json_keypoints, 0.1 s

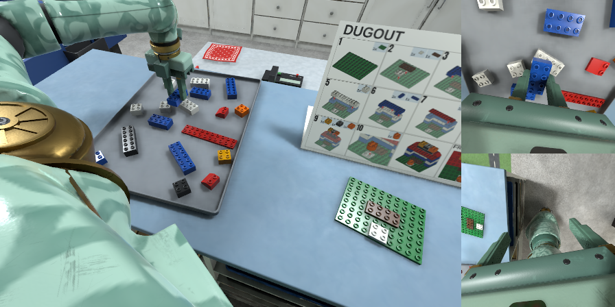R 339 -322 296, 0 0 -100, -63 -78 0, 110. L 413 560 68, 1 1 -100, 46 -89 -1, 30. Base. Head 50 51. Camera 191 58 444, 41 48 -78, 76 -65 0
{"right": {"points": [339.4, -322.3, 415.9, 380.3, -271.9, 295.9, 298.4, -372.8, 296.0]}, "left": {"points": [412.3, 559.2, 188.2, 424.5, 538.0, 68.1, 401.4, 582.8, 68.4]}, "base": [0.0, 0.0, 0.000], "head": [0.866, 0.893]}

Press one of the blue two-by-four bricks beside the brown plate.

{"right": {"points": [339.2, -322.5, 416.0, 380.1, -272.0, 296.0, 298.2, -372.9, 296.0]}, "left": {"points": [432.4, 496.6, 190.2, 441.6, 478.3, 70.2, 423.6, 514.8, 70.1]}, "base": [0.0, -0.1, 0.000]}
